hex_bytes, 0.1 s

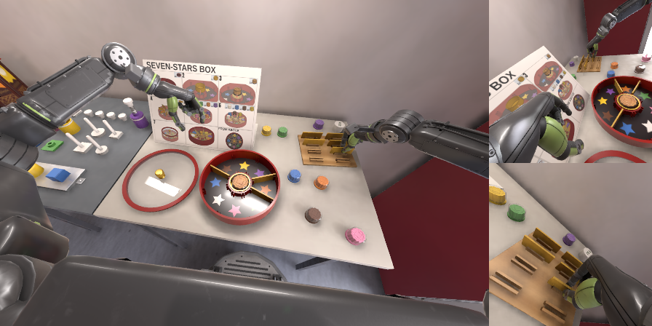R 379 467 419, 0 100 -1, 5 1 100, 0, tips 15 38 125, 17 53 126, 6 43 70, -9 40 63, -21 39 56. L -170 347 420, 19 94 -29, -84 1 -54, 33, tips 15 -14 124, 15 -80 125, 6 -43 74, -10 -40 66, -22 -39 60. Base. Camera 506, 0 80 60, 100 0 0

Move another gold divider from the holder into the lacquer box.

7FE7FF7BE800800800FFF800800800800800800800800800800800800800800800800800800800800800A73800800800800800800800800800800800800800800800800800800
